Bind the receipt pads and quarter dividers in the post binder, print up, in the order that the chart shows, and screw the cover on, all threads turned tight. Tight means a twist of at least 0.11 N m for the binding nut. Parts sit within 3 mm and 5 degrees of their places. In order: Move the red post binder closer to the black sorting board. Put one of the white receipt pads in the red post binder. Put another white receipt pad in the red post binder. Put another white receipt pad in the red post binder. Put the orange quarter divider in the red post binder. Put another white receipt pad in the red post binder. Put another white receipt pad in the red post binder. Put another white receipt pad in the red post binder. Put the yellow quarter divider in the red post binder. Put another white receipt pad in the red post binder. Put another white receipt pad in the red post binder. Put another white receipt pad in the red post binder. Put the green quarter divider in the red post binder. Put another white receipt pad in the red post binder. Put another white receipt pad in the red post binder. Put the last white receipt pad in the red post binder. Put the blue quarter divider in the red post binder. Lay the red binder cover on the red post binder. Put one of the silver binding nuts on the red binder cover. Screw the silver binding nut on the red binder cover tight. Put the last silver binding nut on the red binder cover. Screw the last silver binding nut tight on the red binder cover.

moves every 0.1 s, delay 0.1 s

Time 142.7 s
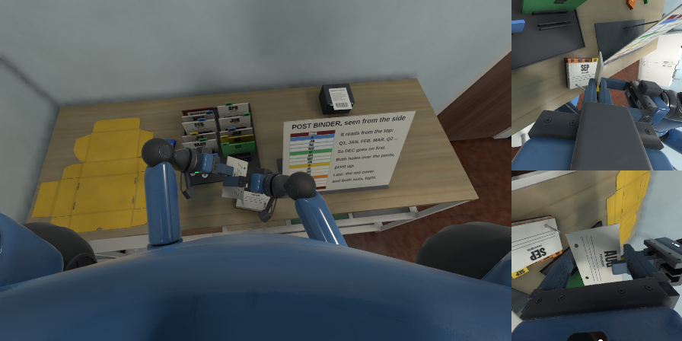C566 R489672316427563527433427488094e568647230 L485666324567573512573437473007e451649242 E500566

R492506503500500500460
R495505501500500500460
R499501500500500500460
R500499500500500500460
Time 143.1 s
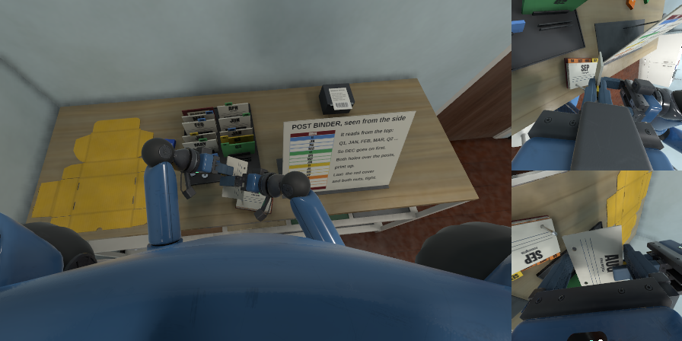C566 R487674317427563526433427488094e567647232 L485666324567573512573437473007e451649242 E500566

R500500500500500500490 L500500500500500500513
R500500500500500500490
R500500500500500500490
hold
hold
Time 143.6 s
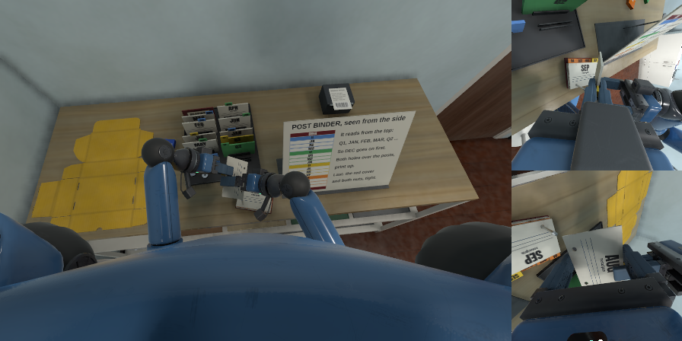C566 R486674317427563526433427488089e567647232 L485666324567573512573437473012e451649242 E500566

hold
L499499500
R501501500 L496496499
R503502500 L493492498
R505504500 L489487498
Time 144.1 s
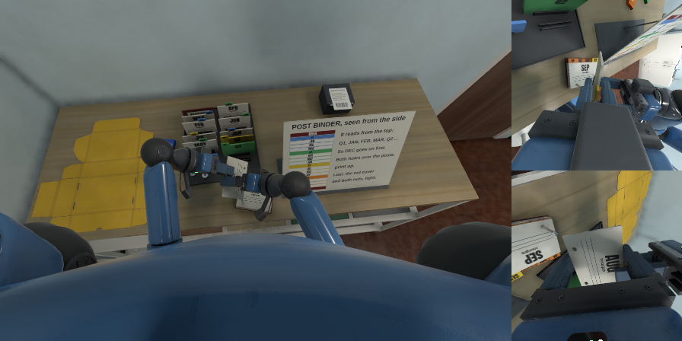C566 R487674317427563526433427488089e567647232 L484666324567573512573437473020e451649242 E500566

R506506501499501500500 L485485499501501501500
R507509503492508498500 L483491508504504504500
R509512505484516496500 L482500518508509509495
R510514506478522494500 L480507526511514513500
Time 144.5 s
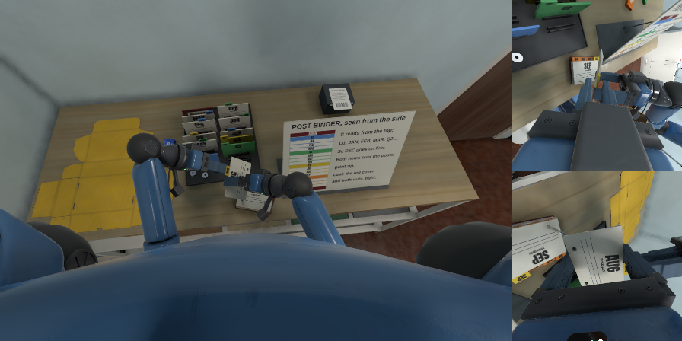C566 R489677318429565526432427495089e567647232 L478661325565575512574440470020e451649246 E500566

R510514506476526492500 L478512532512516515500
R510513506476529491500 L477515536512519517500
R511512506477530490500 L477517537511521519500
R511511505479530489500 L476518538509523520500
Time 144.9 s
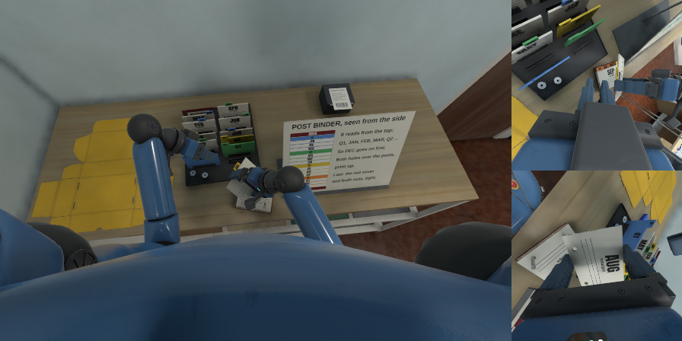C566 R494683320447581525432442545089e565648237 L468665338551585512574464443015e449648260 E500566

R510510504480531488500 L475519538507524520500
R508509504481532488500 L475518538504525519500
R507507503482532488500 L475518537503525519500
R506506502484533488500 L475516535502524518500
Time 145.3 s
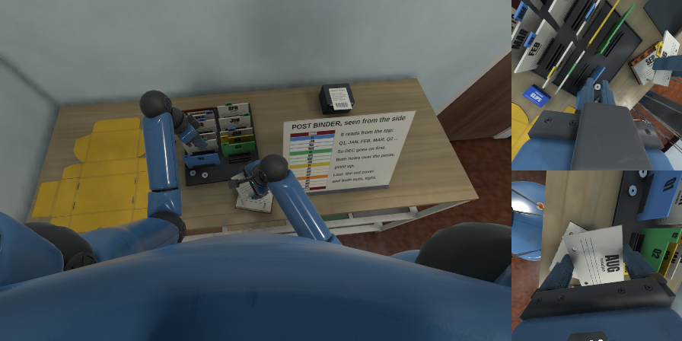C566 R498688322473595516457473586089e558649248 L457674355528596506553490416015e448644277 E500566

R505505501487534488500 L477514531500523516500
R504503500489531489500 L481511527499520514500
R503502500492526491500 L485509521499516511500
R501501500496516495500 L491505511500509506500
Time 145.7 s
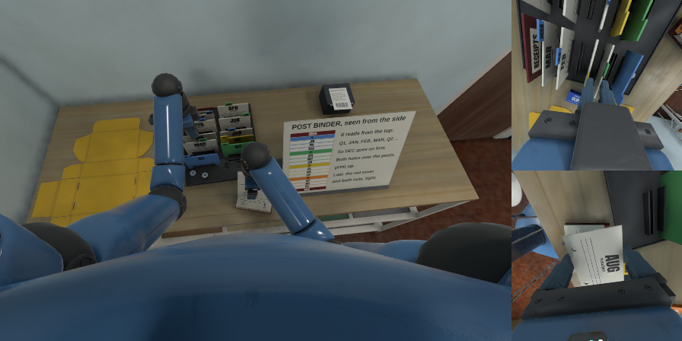C566 R500690323495600503502497600089e551648258 L447680369506600500523499403015e448638291 E500566

R500500499 L497501503501503502500
hold
hold
hold
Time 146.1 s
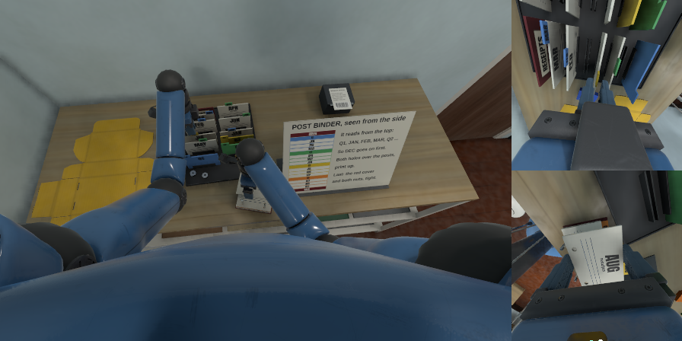C566 R501691323500600500516500599089e549648261 L445681372500600500514500401015e449637293 E500566

hold
hold
R499500494 L501503500
R498500487 L502506499
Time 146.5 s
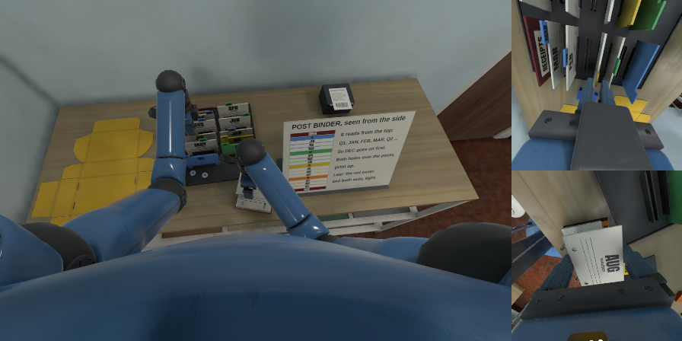C566 R501691323500600500516500599089e549648261 L445681372500600500515500401015e449637293 E500566

R498500485499499500500 L502512499
R499500487 L501517499
R499501492 L500520500
R499503496 L500519500
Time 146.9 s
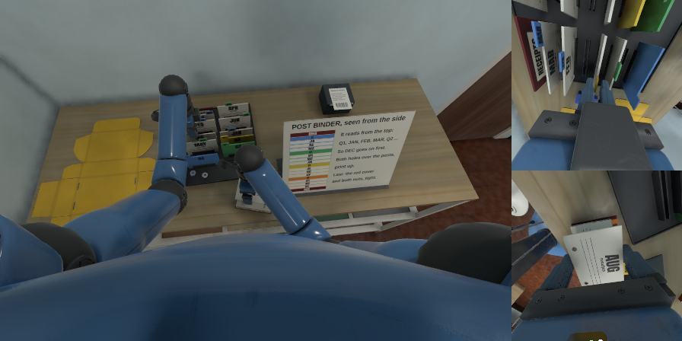C566 R500691318500600499515501599089e550648258 L446685372500600500515500401015e449637293 E500566

R499504498 L500514500500499500500
R500505499 L500508500500499501485
R501505500 L500503500
R501505500
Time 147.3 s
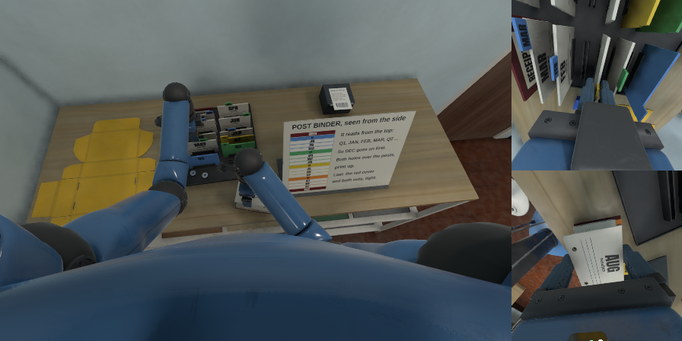C566 R499693316500600499515501599089e551648257 L446693372500600500515500401015e449638292 E500566

hold
hold
hold
R500500500
hold
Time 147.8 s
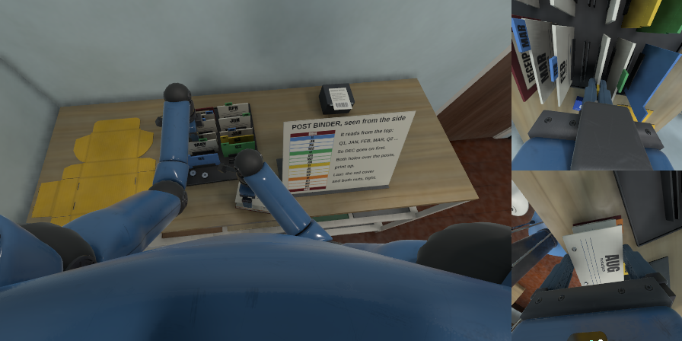C566 R500694316500600499515501599089e551648257 L446693372500600500515500401007e449638292 E500566

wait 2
R500507500
R500515500
R500521500
R500522500
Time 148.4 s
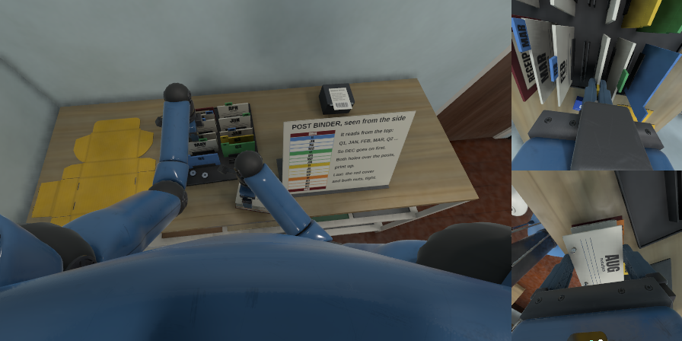C566 R500698316500600499515501599089e551648257 L446693372500600500515500401007e449638292 E500566

R500517500
R500510500500500500510
R500505500
hold
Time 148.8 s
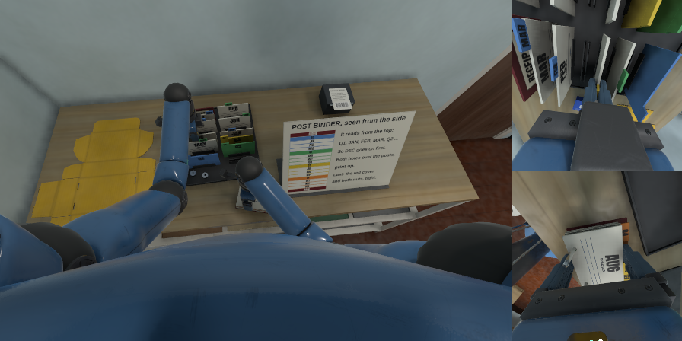C566 R500705316500600499515501599089e552649256 L446693372500600500515500401007e449638292 E500566

hold
R500499500 L500499500
R500495500 L500495500
R500490500500499501500 L500489500
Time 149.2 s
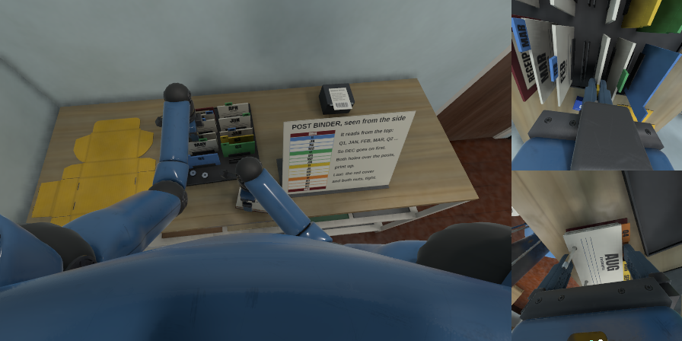C566 R500706316500600499515501599094e552649256 L446693372500600500515500401007e449638292 E500566

R501486500502493503500 L500482499
R502484501504488505500 L500474499
R502483502506485508500 L500466500
R501482504508484510500 L501460499501499500500
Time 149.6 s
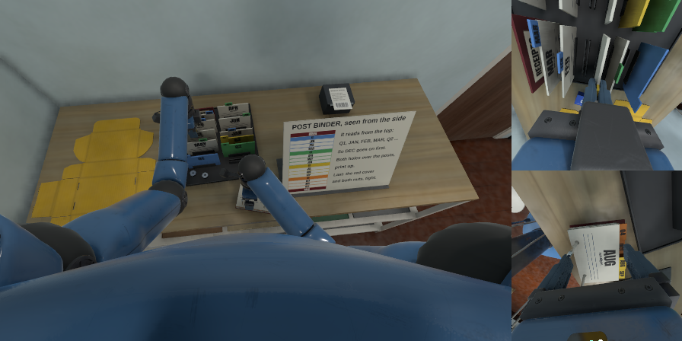C566 R500700317496600502505499600094e553649254 L446686372500600500515500401007e449637293 E500566

R500481506511484512500 L502461495509494505500
R499480506513484514500 L504464490517487510500
R498478506515483514500 L509469480519482509500
R498477507518483514500 L514473472517479503500
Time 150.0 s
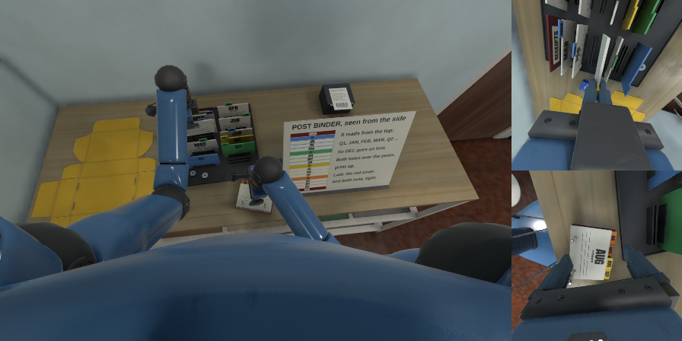C566 R500692319476596514482482597094e560649246 L446669370492599513524515404007e451640287 E500566

R498477508520482513500 L520483465512476494500
R497476509521481512500 L525492459507473486500
R497476509522481510500 L530501454501474478500
R497477507522481508500 L534508452496476471500
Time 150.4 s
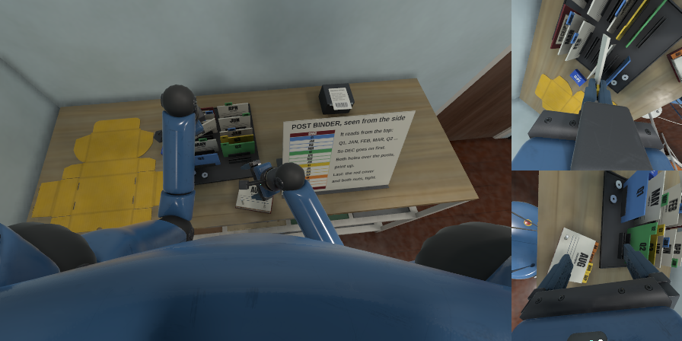C566 R499681323452582530464450579094e565648237 L455660355490595528558529424007e453646271 E500566

R496477505523480506500 L536512450492479468500
R495479504524479503500 L536513449490483466500
R494482502524477499500 L535513451488485465500
R492486499523474495500 L533512455486486465500
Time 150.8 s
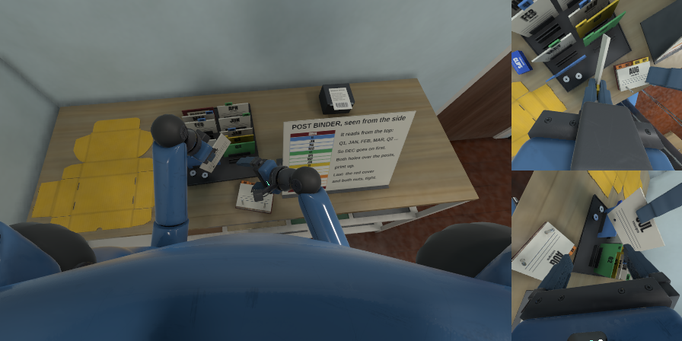C566 R497671325434565538450425543094e566647230 L470665334526594522583489446007e451649252 E500566

R489492497521471491500 L528509463485486468500
R488499496518472489500 L522506472485488472500
R489503498511482493500 L513504484491492482500
R492505501 L504502495497497494500
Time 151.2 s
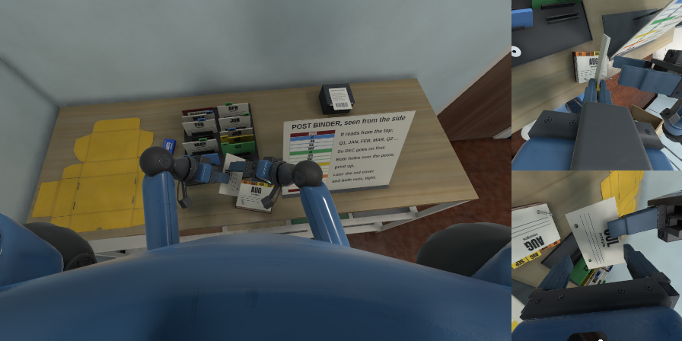C566 R493667324427562529434425494094e564648235 L482668318564576512576442470007e452648235 E500566

R496504500500499499500
R499501500
hold
hold
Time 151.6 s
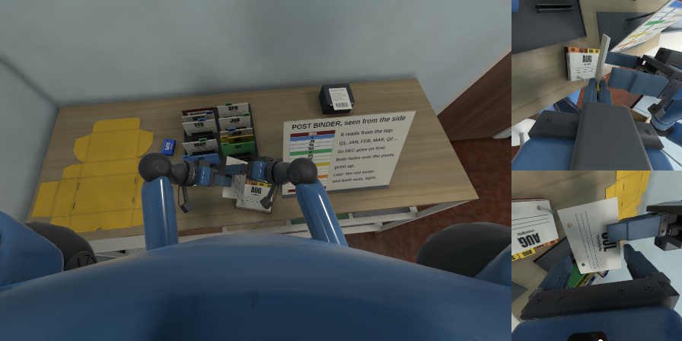C566 R491669324427563527432427488094e563648236 L483669316567573512573437474007e452648232 E500566

hold
R497502501
R494504502500499500500
R493506503
R492506503500500500460
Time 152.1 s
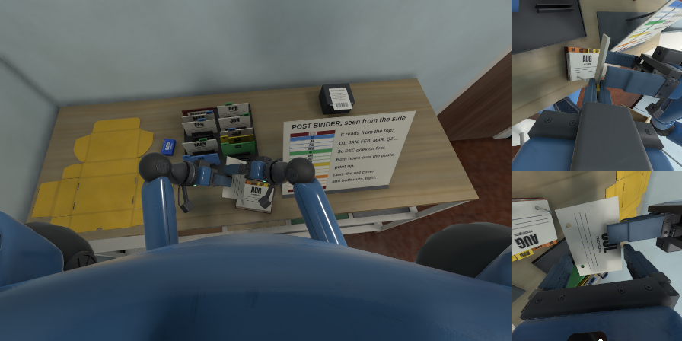C566 R489670325427563526433427487094e563648237 L483669316567573512573437474007e452648233 E500566

R495504501500500500460
R498501500500500500460 L500499499
R500500500
hold
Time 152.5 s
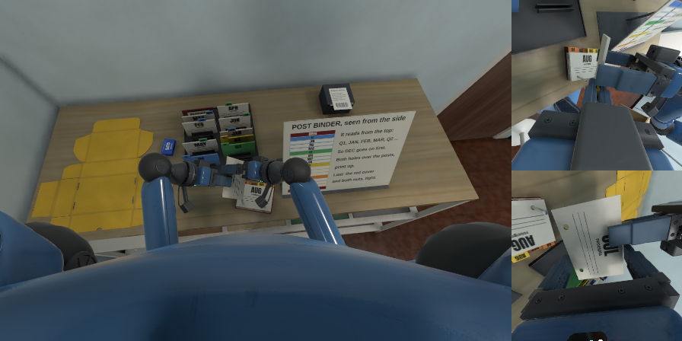C566 R487672326427563526432427487091e563649239 L483669316567573512573437474007e453648232 E500566

R500499500500500500490
R500499500500500500490 L500500500500500500513
R500500500500500500490
hold
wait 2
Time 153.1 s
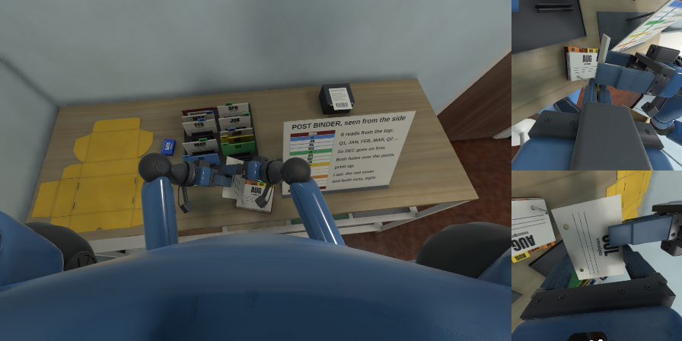C566 R487672326427563526432427487089e563649239 L483669316567573512573437474007e453648232 E500566

hold
L500499500
R501501500 L497496499
R503502501 L492492499
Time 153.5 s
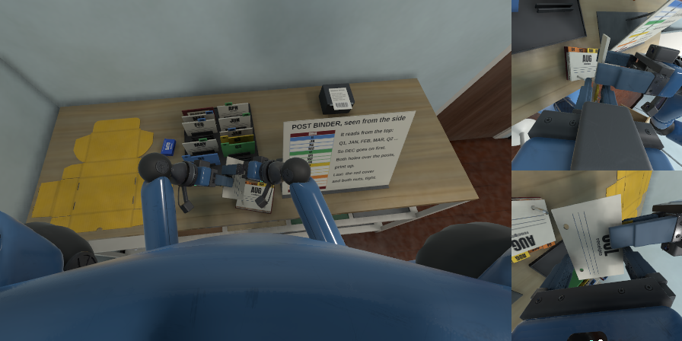C566 R487672326427563526432427487089e563649239 L483668316567573512573437474020e452648232 E500566

R505504501 L488488498
R506506501499501500500 L486485499
R507510501492508499500 L486485509503502501500
R508513501484517496500 L487489521507504503495
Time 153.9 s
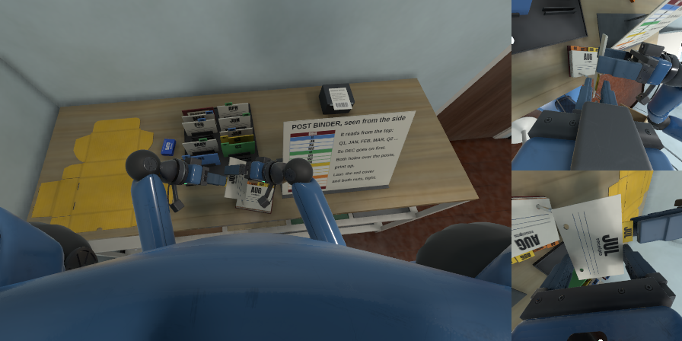C566 R489674326428564526432427490089e563649238 L478663316567573513573438473020e453648234 E500566

R509515502478523494500 L491496530509509506500
R510515501476527493500 L495503535510514511500
R510515500477529492500 L499510538511519515500
R509514500478530491500 L502515539511522518500
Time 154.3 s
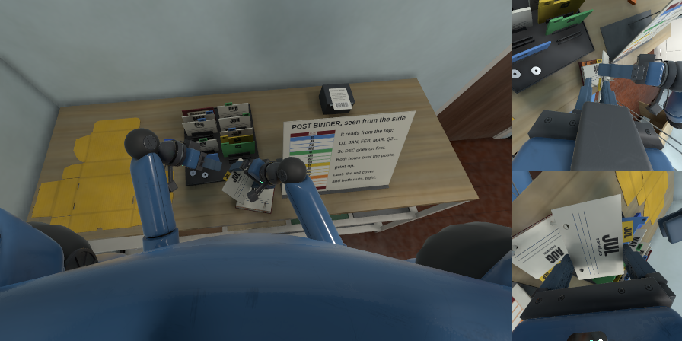C566 R493680327441577526430436532089e563649240 L475662327562578513574449456020e451649248 E500566

R509514499479531490500 L504518540509524520500
R509512498480532489500 L505520541508526522500
R508510497481532489500 L505521542507527522500
R507509496482532489500 L504520541505527521500
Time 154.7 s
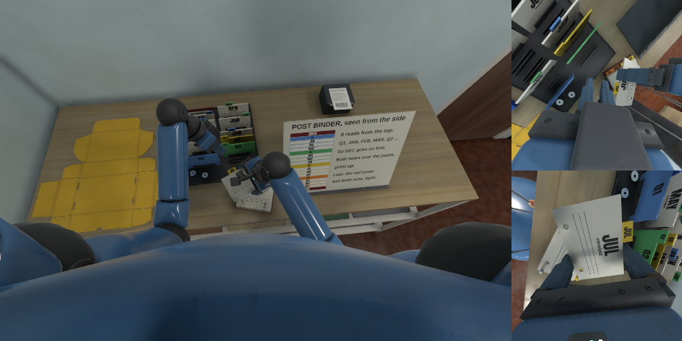C566 R498687326469593520454467582089e559649248 L476671347536593505559481421015e451647268 E500566

R506508495483533489500 L503519538504526520500
R505506495485533488500 L503517535503525519500
R503504495488530489500 L502514530501521516500
R502502495491525491500 L501511524500517513500
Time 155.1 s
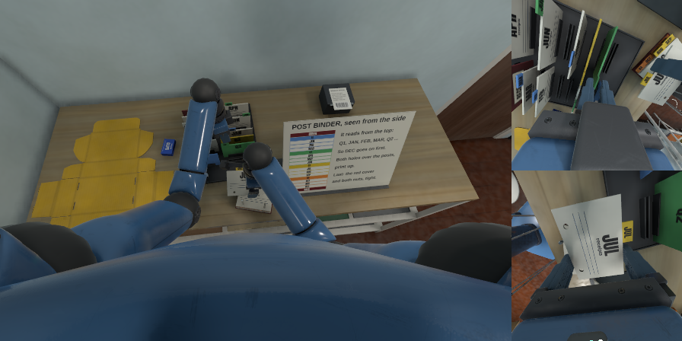C566 R500690324493600506497494600089e552649257 L478679364509600500527497404015e457641286 E500566

R501501497495515495500 L500506513501510507500
hold
hold
R500499499500500500500
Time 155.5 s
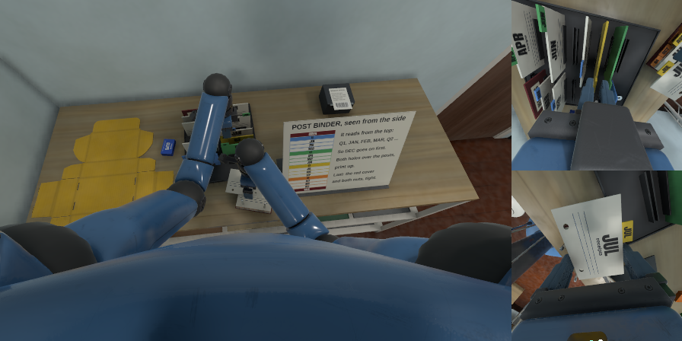C566 R500691323500600500516500599089e549648261 L478681368500600499515499401015e461637292 E500566

L500500500
hold
hold
hold
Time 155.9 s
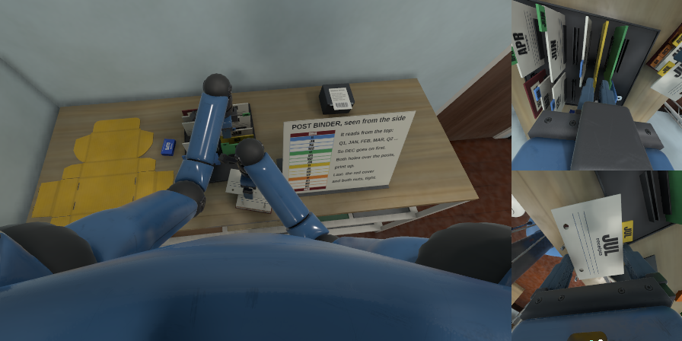C566 R501691323500600500516500599089e549648261 L478681369500600500515500401015e461637292 E500566

R508499492 L500502501
R515499485 L499506502
R517500483 L500512501
R515500485499500500500 L500517500
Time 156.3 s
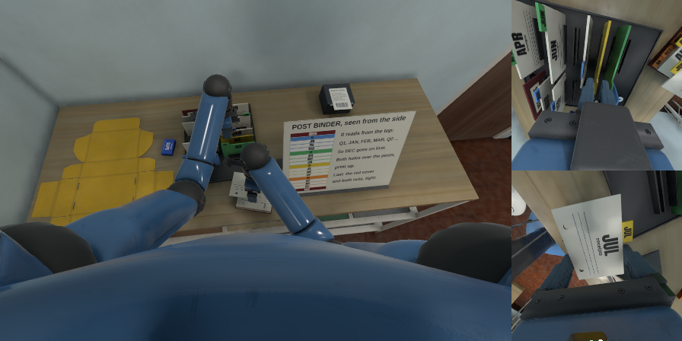C566 R505691319500600500516500599089e552648258 L478683369500600500515500401015e461637292 E500566

R510502490 L500520499
R505504495 L500519500
R502505498 L500514500
R501505499 L500508500500501500485
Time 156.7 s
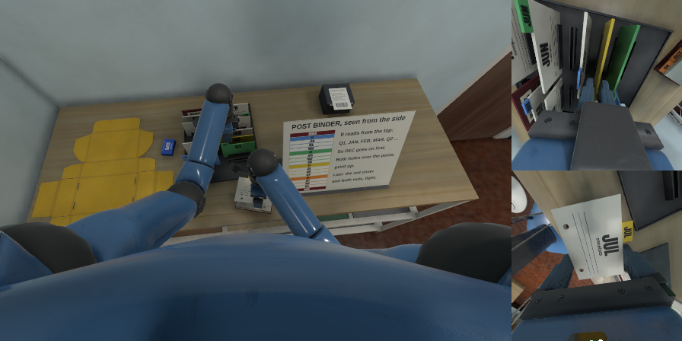C566 R508692315500600499516501599089e555649253 L478692369500600500515500401015e460637292 E500566

R500505500
R500505500 L500500500
L500500500
hold
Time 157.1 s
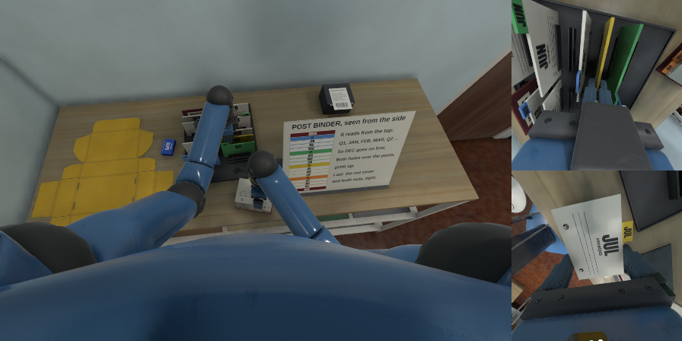C566 R509694315500600499516501599089e555649252 L478693369500600500514500401007e460637292 E500566

R500500500
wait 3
R500506500
R500513500
R500518500
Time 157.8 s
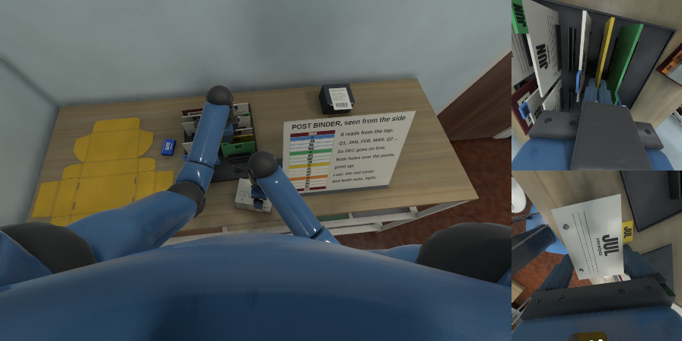C566 R509695315500600499516501599089e556649252 L478693369500600500514500401007e460637292 E500566

R500520500
R500515500
R500509500500500500510
R500504500
